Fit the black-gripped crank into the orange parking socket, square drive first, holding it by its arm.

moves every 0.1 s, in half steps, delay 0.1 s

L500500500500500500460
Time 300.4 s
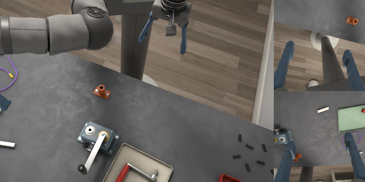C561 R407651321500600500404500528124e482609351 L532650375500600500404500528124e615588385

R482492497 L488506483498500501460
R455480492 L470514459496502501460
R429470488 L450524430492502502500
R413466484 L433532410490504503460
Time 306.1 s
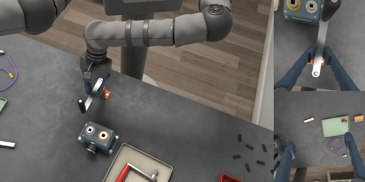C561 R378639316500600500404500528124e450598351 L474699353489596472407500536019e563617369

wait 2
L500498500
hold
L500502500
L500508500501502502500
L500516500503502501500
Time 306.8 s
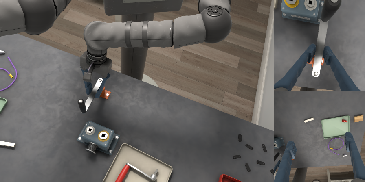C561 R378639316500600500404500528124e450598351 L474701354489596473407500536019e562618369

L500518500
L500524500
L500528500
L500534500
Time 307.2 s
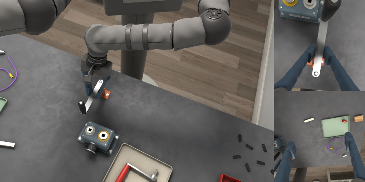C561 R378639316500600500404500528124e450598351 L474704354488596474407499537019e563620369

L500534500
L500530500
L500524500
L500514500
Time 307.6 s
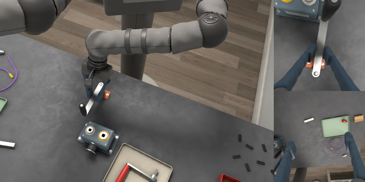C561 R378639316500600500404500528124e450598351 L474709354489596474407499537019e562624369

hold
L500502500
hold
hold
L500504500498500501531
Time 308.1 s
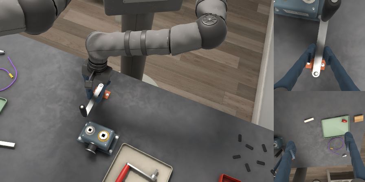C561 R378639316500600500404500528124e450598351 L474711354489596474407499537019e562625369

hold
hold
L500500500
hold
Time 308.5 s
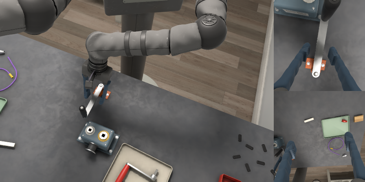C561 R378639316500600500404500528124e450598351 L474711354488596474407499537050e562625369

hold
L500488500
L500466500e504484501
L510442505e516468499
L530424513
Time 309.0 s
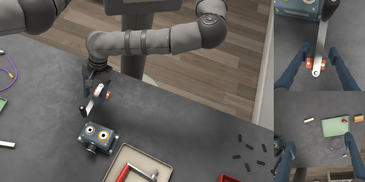C561 R378639316500600500404500528124e450598351 L474710354488596474407499537050e562624369

L545418521
L554418524
L552424523
L547434520
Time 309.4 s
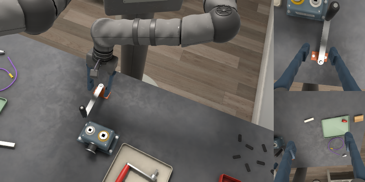C561 R378638316500600500404500528124e450597351 L480697356488596473407499537050e569615368

L535450516
hold
L510488505
L503496501
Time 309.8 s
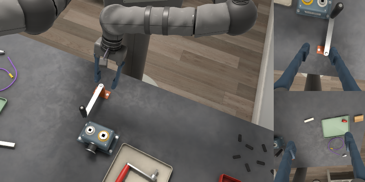C561 R378638316500600500404500528124e450597351 L486688359488596473407499537050e576609369

hold
hold
L500500500
hold
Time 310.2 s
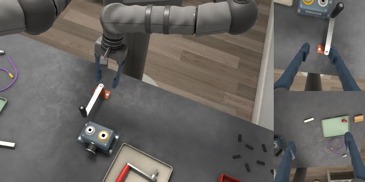C561 R378638316500600500404500528124e450598351 L487687359488596474407499537050e576608369

hold
hold
hold
hold
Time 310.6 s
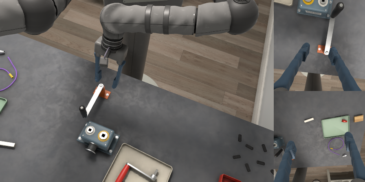C561 R378639316500600500404500528124e450598351 L487687359488596474407499537050e576608369

hold
hold
hold
hold
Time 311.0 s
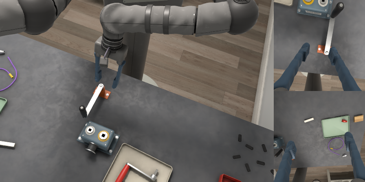C561 R378639316500600500404500528124e450598351 L487687359488596474407499537050e576608369

done
